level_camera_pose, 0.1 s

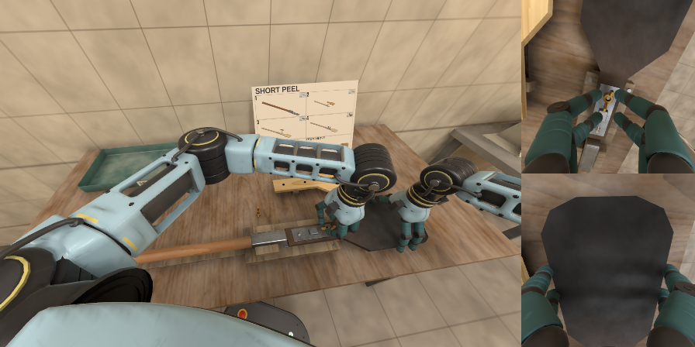R 388 497 236, 0 100 0, 14 0 -99, 112, tips 19 -77 124, 19 76 125, -19 76 125, -19 -77 125. L 191 445 208, 0 100 0, 40 0 -92, 15, tips 18 16 131, 19 -16 131, -19 -16 131, -19 16 131. Base. Head 17 49. Camera 1358, 0 75 66, 100 0 0
R597624309500600500514500401112t500500500i500500500m500500500r500500500 L548611302500600500540500408015t500500500i500500500m500500500r500500500 B500500500 E500500

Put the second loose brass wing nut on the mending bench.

R597625309500600500514500401112t500514506i500475508m500473509r500529510 L548614302501600500507500400005t500495500i500505500m500504500r500496500
